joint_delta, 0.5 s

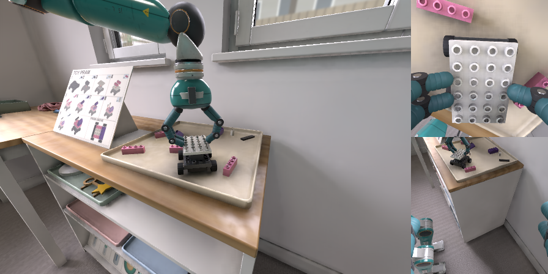R joints 16 68 44 118 128 -89 49, 364 -303 294, 22 82 -52, 97 -23 5, 126, tips 0 -75 146, 12 74 147, -12 74 147. L joints 92 89 -77 128 -92 72 19, 404 273 72, 3 -3 -100, 73 -68 4, 53, tips 0 37 135, 12 -33 133, -12 -33 133. Torso joints 408. Base. Head 38 22. Camera 172 57 214, 73 57 -37, 62 -79 0

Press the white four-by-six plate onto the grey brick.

R501501498499500501500500 L489492495494486491502485t500496499i500502499m500503499 B500500500
